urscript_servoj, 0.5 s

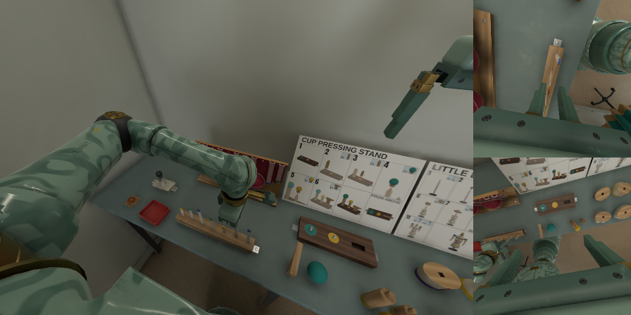R joints 136 37 -103 95 -100 124 -166, 432 -182 499, 0 0 -100, 0 -100 0, 110. L joints 88 37 -101 125 106 -98 30, 346 122 175, 0 0 -100, -100 1 0, 22. Torso joints 373. Base. Head 22 42. Camera 132 32 637, 69 28 -67, 37 -93 0
servoj([2.3747, 0.6428, -1.7896, 1.6598, -1.7494, 2.1653, -2.8930]) # right
rq_move(0) # right
servoj([1.5349, 0.6391, -1.7550, 2.1852, 1.8546, -1.7064, 0.5181]) # left
rq_move(204) # left
set_torso([0.373])
set_base([0.000, 0.000, 0.0000])
set_head([0.3836, 0.7323])

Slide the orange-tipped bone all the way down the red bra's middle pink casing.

servoj([1.5295, 0.6446, -1.7517, 2.1895, 1.8438, -1.6992, 0.5141]) # left
rq_move(255) # left
set_base([0.000, 0.000, -0.0002])
set_head([0.3807, 0.7300])
